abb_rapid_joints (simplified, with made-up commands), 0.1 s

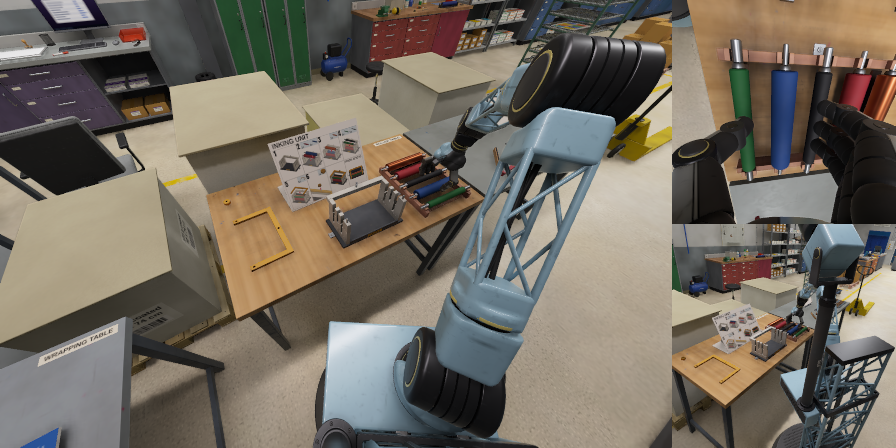R joints 19 37 3 90 7 46 -53, 799 -190 119, 15 9 -98, 85 50 18, 82, tips 0 -54 176, 30 52 178, 0 52 178, -30 52 178. Torso joints 485. Base. Head 3 52. Camera 15 207 769, 62 3 -79, 5 -100 0
MoveAbsJ [19.5,37.2,3.4,90.1,7.4,45.9,-52.5], v10, fine, tool0;
g_MoveTo 82.4;
Set_thumb [0.0,-54.1,176.0];
Set_index [30.3,51.8,178.2];
Set_middle [0.0,51.6,178.0];
Set_ring [-30.3,51.6,178.0];
Set_torso [484.7];
Set_base [0.0,0.0,0.0];
Set_head [3.0,51.9];

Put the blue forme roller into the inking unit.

MoveAbsJ [20.3,40.6,3.6,87.1,7.3,45.8,-53.8], v150, fine, tool0;
g_MoveTo 77.7;
Set_thumb [0.0,-50.6,176.0];
Set_index [30.3,48.3,178.2];
Set_middle [0.0,48.1,178.0];
Set_ring [-30.3,48.1,178.0];
Set_base [-0.2,0.0,0.0];
